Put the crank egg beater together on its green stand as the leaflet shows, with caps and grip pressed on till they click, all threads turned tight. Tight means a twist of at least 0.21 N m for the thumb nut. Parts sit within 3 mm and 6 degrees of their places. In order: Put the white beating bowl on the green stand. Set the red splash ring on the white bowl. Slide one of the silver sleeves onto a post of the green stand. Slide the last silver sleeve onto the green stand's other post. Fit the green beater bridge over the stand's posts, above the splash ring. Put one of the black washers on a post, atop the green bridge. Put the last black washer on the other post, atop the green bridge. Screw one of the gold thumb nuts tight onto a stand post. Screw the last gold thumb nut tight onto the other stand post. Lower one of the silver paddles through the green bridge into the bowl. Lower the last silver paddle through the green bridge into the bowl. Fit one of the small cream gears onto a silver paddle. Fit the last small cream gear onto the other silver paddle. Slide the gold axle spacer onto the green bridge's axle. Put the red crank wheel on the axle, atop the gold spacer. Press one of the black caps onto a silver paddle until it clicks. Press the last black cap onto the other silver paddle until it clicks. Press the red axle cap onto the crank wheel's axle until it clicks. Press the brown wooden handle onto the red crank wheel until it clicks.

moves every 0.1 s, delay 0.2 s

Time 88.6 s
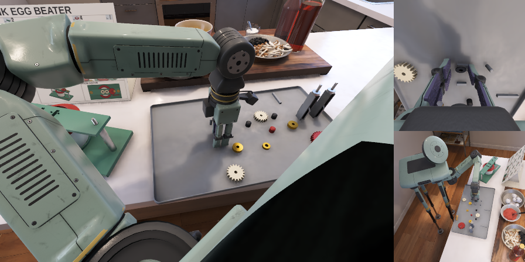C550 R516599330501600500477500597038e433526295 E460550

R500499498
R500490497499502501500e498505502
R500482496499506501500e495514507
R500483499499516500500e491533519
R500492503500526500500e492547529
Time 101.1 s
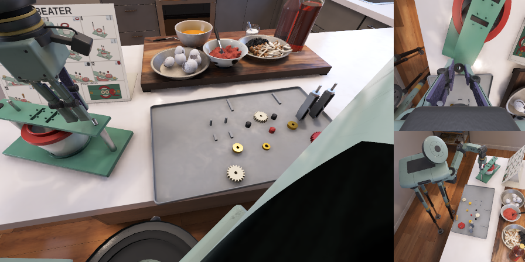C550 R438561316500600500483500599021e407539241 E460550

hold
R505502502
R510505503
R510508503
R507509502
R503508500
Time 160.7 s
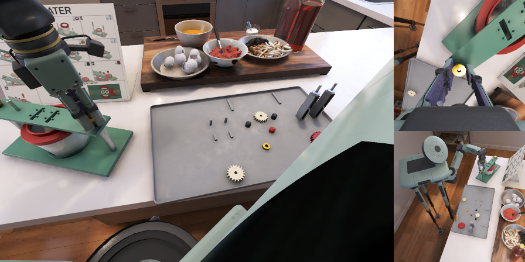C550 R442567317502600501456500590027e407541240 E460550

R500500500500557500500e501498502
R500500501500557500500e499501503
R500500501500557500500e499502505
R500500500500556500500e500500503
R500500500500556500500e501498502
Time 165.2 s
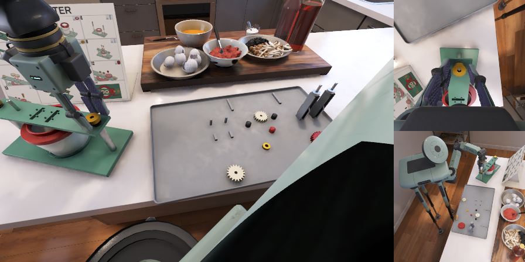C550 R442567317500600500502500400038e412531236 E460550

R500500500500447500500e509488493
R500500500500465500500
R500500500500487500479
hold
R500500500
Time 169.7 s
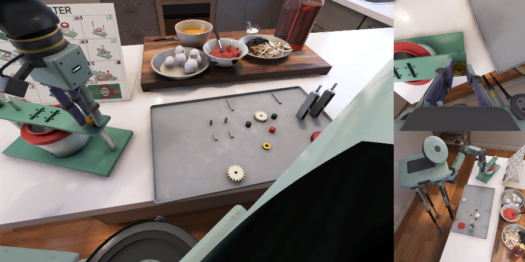C550 R442567317500600500595500469027e404547246 E460550

R500500500500456500500
R500500499500446500500
R500500499501443500500e516469478
R500500500501444500500
R500500500500444500500e509485491
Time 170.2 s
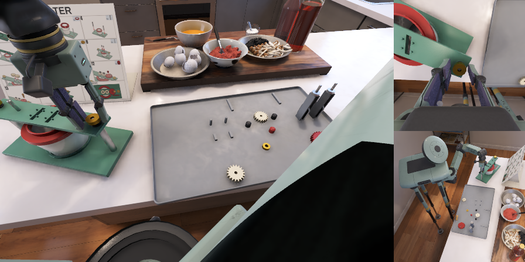C550 R442567317500600500591500541038e410535238 E460550

R500500500500443500500e502497499
R500500501500444500500e499501501
R500500500500445500500e500499499
R500500500500444500500e499502500
R500500500500444500500e500501499
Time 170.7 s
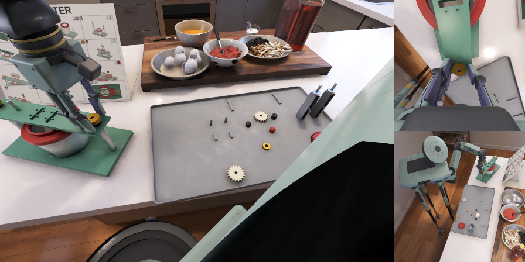C550 R442567317500600500512500599038e412531236 E460550

R500500500500444500500e501498498
R500499500500443500500e501498498
R500500500500443500500e499502501
R500500500500444500500e499503501
R500500500500443501500e498503501
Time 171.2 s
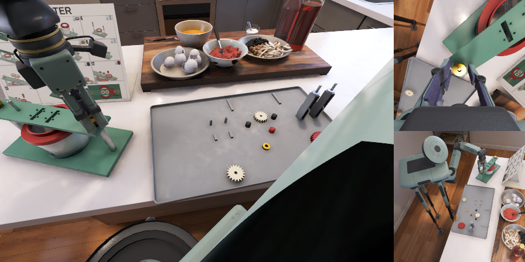C550 R442567317500600500422500562038e412531236 E460550

R500500500500444501500e500500500
R500500500500443500500e501497498
R500500500500443500500e501498498
R500500500500443500500e498502501
R500500500500444500500e499502501
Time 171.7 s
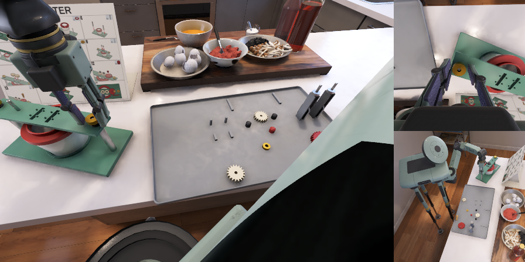C550 R442567317500600500406500465038e412531236 E460550

R500500500500444500500e502497498
R500500500500443500500e501499499
R500500500500444500500e500500500
R500500500500444500500e499502501
R500500500500442500500e498503502
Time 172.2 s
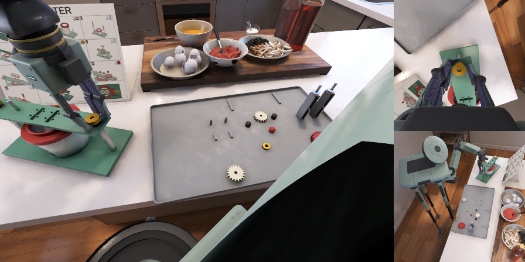C550 R442567317500600500481500402038e412531236 E460550

R500500500500444500500e505493496
R500500500500447500500e510486493
R500500499500466501500
R500500500500487500500e501497499
R500500500
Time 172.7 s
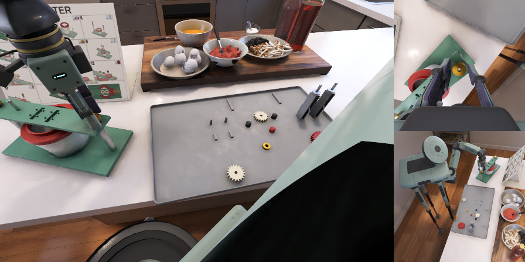C550 R442567317500600500566500424038e415527234 E460550

R500500500500500500479
hold
hold
hold
hold
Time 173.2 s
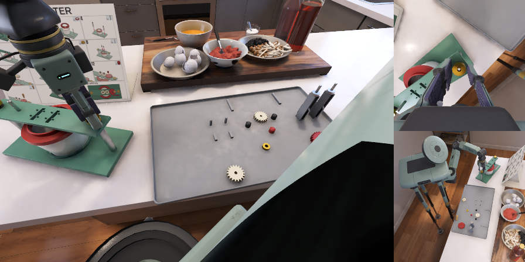C550 R442567317500600500567500426028e415527234 E460550

hold
hold
hold
hold
hold
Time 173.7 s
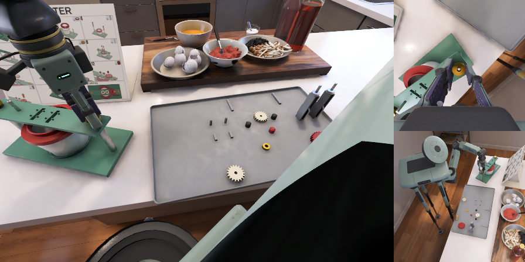C550 R442567317500600500567500426027e415527234 E460550

R500500500500523500500
R500500500500546500500
R500500501500555500500e480534520
R500500501500556500500e484530519
R500500501500557499500e492516509
R500500500500556499500e498504502
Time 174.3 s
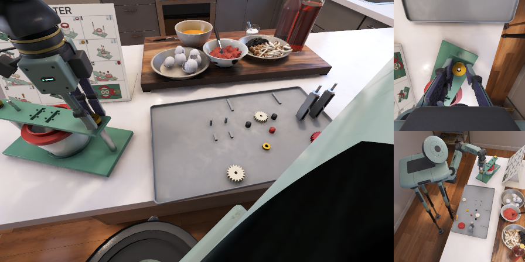C550 R442567317500600500501500400027e408539241 E460550

R500500500500556500500e501499500
R501500500500557500500e501499500
R501500500500556500500e499502502
R501500500500557500500e500500501
R501499500500557500500e501498500
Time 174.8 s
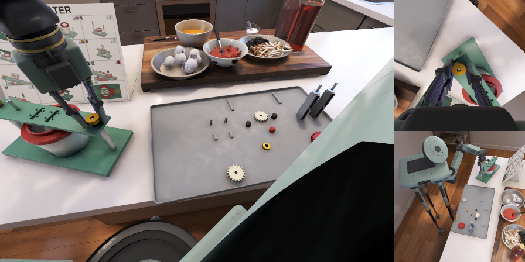C550 R442567317500600500415500448027e407540241 E460550

R501499500500556500500e501498499
R501499499500556500500e500500500
R501499499500556500500e499502501
R501499499500557500500e501499500
R501499499500557500500e501497499
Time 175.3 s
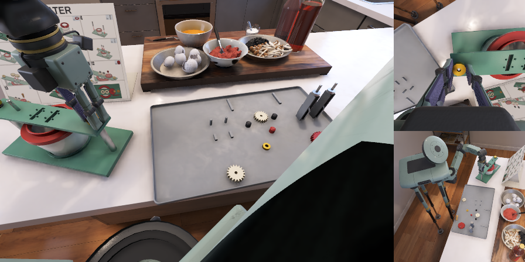C550 R442567317500600500411500546027e407540241 E460550

R500499499500556500500e501497499
R500499499500557500500e500500500
R500499499500557500500e500502502
R500499499500556500500e499502502
R500499499500556501500e500499500
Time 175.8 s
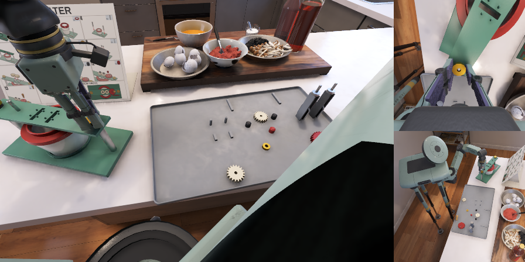C550 R442567317500600500494500600027e407540241 E460550

R500499499500557501500e502496498
R499499499500556500500e502497498
R499499499500556500500e500501501
R499499499500557500500e499502502
R499499500500557500500e500500501
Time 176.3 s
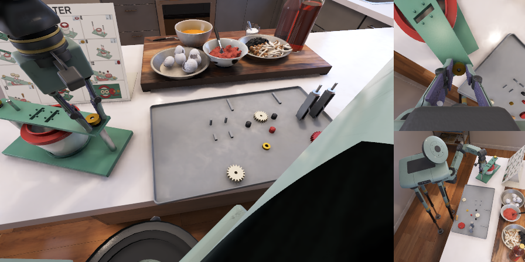C550 R442567317500600500582500558027e407540241 E460550

R499499500500556500500e496509507
R499499500500552500500
R499499500500534500500
hold
hold
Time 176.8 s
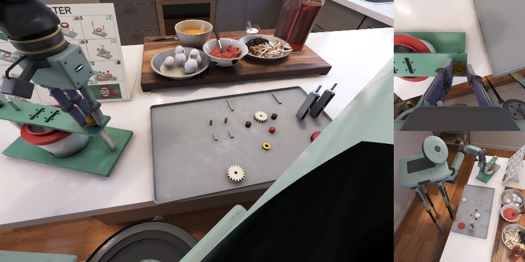C550 R442567317500600500596500471027e404546246 E460550

hold
R499499500500500500511
hold
hold
hold
hold
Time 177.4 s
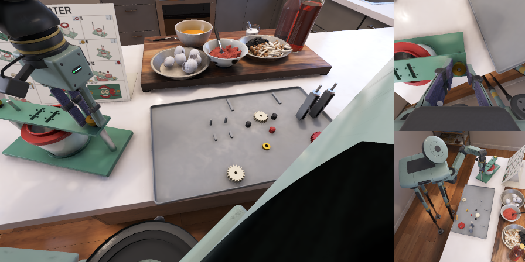C550 R442567317500600500595500469035e404547246 E460550

hold
R500500500500487500500e504490493
R501501500500465500500
R500500500500449500500
R500500500500444500500e515468479
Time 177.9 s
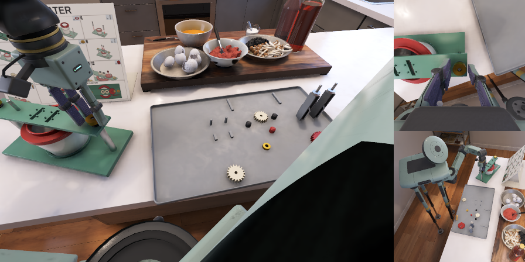C550 R442567317500600500600500490038e406543243 E460550

R499500500500444500500
R499500500500444500500e511481488
R499500500501444500500e504495496
R499500500501443500500e501499498
R500500500500444500500e499501500
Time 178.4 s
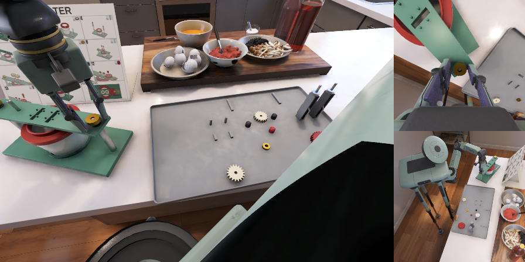C550 R442567317500600500560500580038e412531236 E460550

R500500499500444500500e500500499
R500500499500443500500e501499498
R500500499500444500500e501499498
R500500499500443500500e498503500
R500500499500444500500e499502499
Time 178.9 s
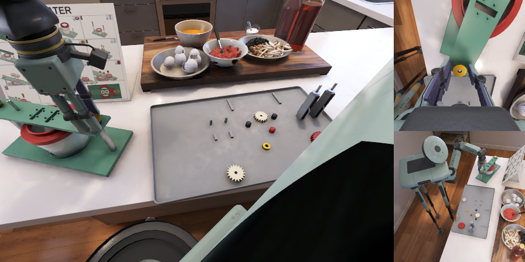C550 R442567317500600500462500593038e412531235 E460550

R500500499500443500500e502497497
R501500498500444500500e501498498
R502500498500443500500e499501500
R502500499500444500500e499502501
R501500500500444500500e499502502
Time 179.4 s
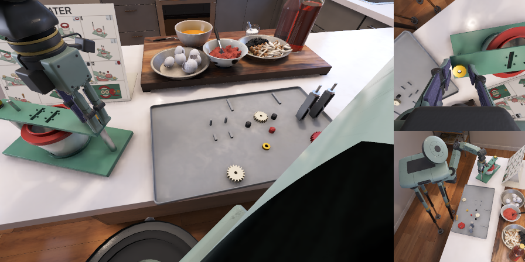C550 R442568316500600500401500515038e412531235 E460550

R501500500500444500500e500500501
R502500501500443500500e500500502
R502500501500444500500e501498502
R502500502500444500500e500499502
R501500502500443500500e500500503
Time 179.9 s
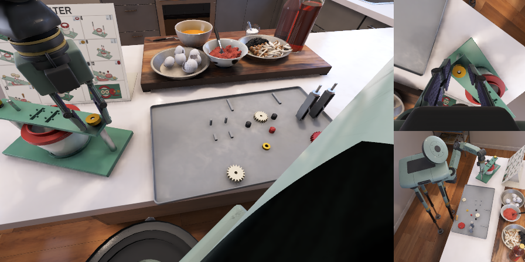C550 R443567316500600500436500424038e412531235 E460550

R501500502500444500500e499501503
R501500502500443500500e498503504
R500500502500444500500e503496501
R499500503500443500500e504493499
R499499502500456500500e505491498
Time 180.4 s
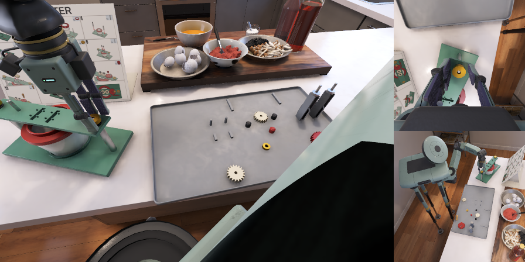C550 R443567317500600500532500405038e412531236 E460550

R500500501500478500500
R500501500500494500479
R500500500
R500500500500500500500
hold
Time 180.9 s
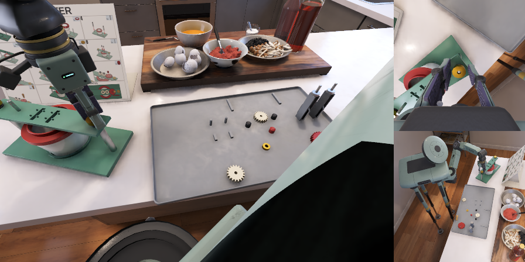C550 R443568318500600500567500426033e414528236 E460550

hold
hold
hold
hold
hold
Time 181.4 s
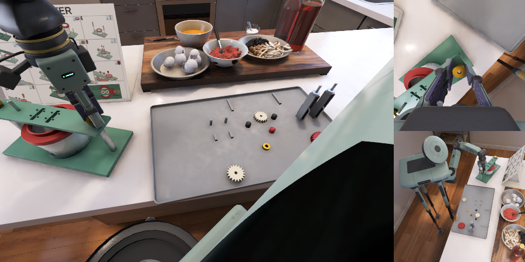C550 R443568318500600500567500426027e414528236 E460550

hold
R501499499500523500500
R502499498500546500500e483528514
R502499497500556500500
R501499497500556499500e488524514
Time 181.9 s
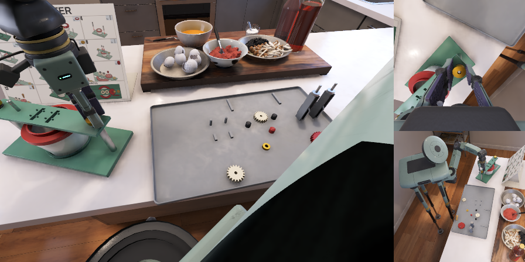C550 R443568318500600500540500408027e411533238 E460550

R500499497500556499500e493515507
R500499497500556500500e498504500
R499499497500556500500e500500497
R499499497500556500500e501498496
R498499497499556500500e502497495
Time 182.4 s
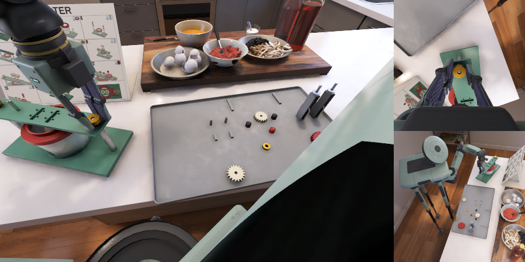C550 R443568316500600500443500418026e407541241 E460550

R498499498499556500500e501498497
R498499498500556500500e502497496
R498499499500557500500e500499498
R497499499500558500500e499502501
R497499500499557500500e499501500
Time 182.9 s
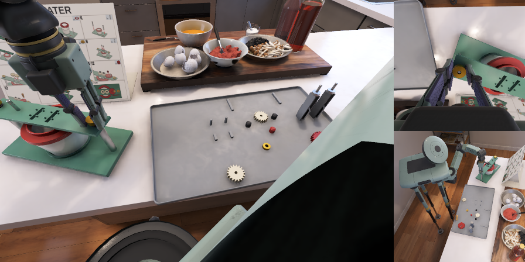C550 R442567316500600500400500507026e407540239 E460550

R498499500500557500500e502497499
R498499501500557500500e502496499
R498499501500557500500e500500503
R499499502500557501500e499502505
R499499502500557501500e500500504
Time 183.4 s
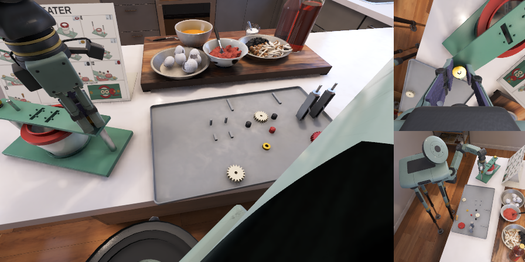C550 R441568316501600500454500589026e407540239 E460550

R500499502500556500500e500499502
R500499502500556500500e499502504
R501499502500556500500e499502505
R501498502500556500500e501498503
R502498501500556500500e501497502
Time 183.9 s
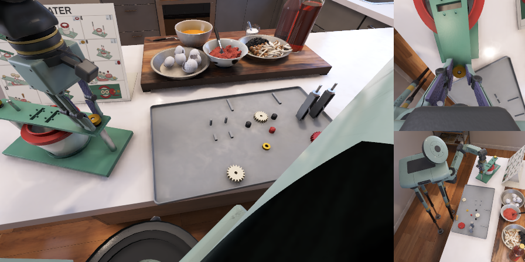C550 R441568318500600500553500585026e407541242 E460550

R502498501500557500500e500500503
R503498501500557500500e499502505
R503498500500556500500e496511511
R503498500500553500500e495514513
R502498500500534500500
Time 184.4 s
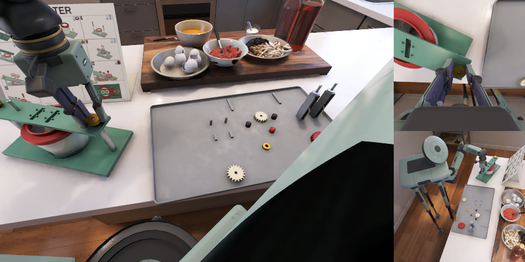C550 R442568319500600500600500499026e406543244 E460550

Re500500502
R500498500500502500500
hold
R500498500500500500511
hold
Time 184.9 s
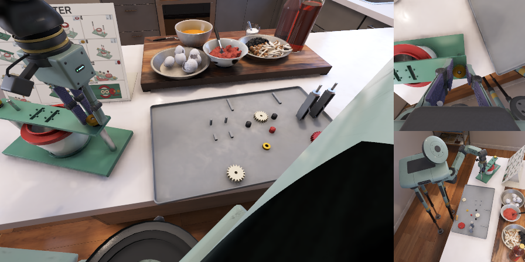C550 R442568318500600500595500470026e405545246 E460550

hold
hold
R500501500500496500500
R499501500500478500500
R498501500500459500500
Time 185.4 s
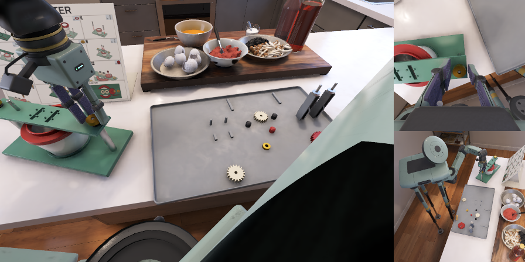C550 R442567319500600500596500471038e405544246 E460550

R497500499500448500500e513471480
R497500499500445500500
R498500499500446500500e512479485
R497500499500445500500e507489490
R498500498501446500500e503496494
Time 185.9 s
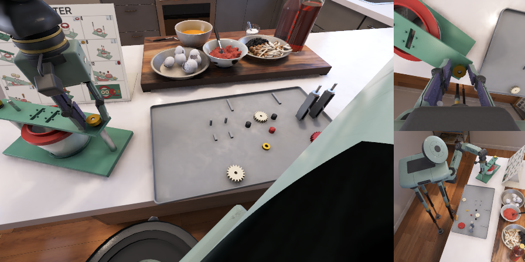C550 R441568318500600500583500555038e411532238 E460550

R498500498501446500500e500501496
R499500497500447500500e499503498
R499500497500446500500e500500497
R500500498500446500500e501498496
R501500498500446500500e500500497
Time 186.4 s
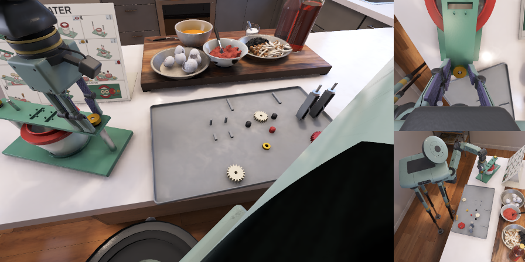C550 R440568317500600500500500600038e412531235 E460550

R501500497500447500500e500501498
R501500497500446500500e501498496
R502500498500446500500e500500498
R503500498500446500500e499501500
R503500499500447500500e499502501
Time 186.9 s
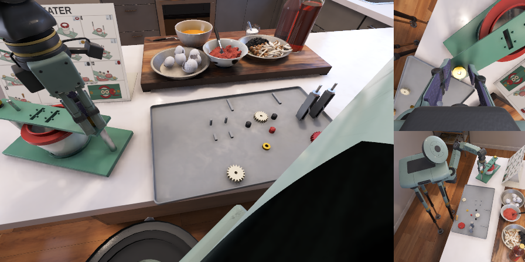C550 R441568316500600500417500555038e412531234 E460550

R503499500500446500500e500500500
R503500500500446500500e502497499
R502500501500449500500e502497499
R501500500500468500500
R500500500500488500479
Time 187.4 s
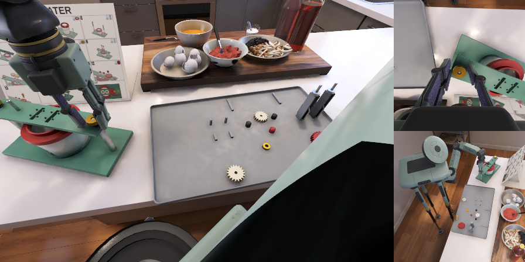C550 R442568316500600500407500464038e413530234 E460550

R500500500
hold
hold
hold
hold
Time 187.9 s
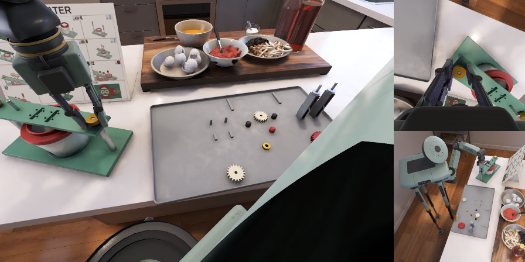C550 R443567316500600500411500454027e413530234 E460550

hold
hold
hold
hold
R498500500500521500500
R497500499500543500500
